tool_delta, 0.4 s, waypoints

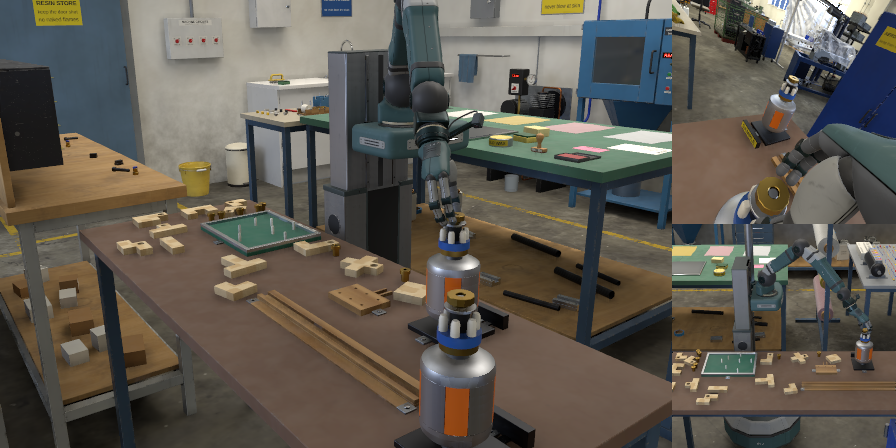R 209 328 1126, 28 95 -12, -38 0 -92, 48, tips 16 15 124, 21 78 125, 4 78 125. Base. Camera 569, -1 29 96, 100 2 0

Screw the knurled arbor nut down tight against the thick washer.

R505501502506472463499t500500500i500500500m500500500 B500500500
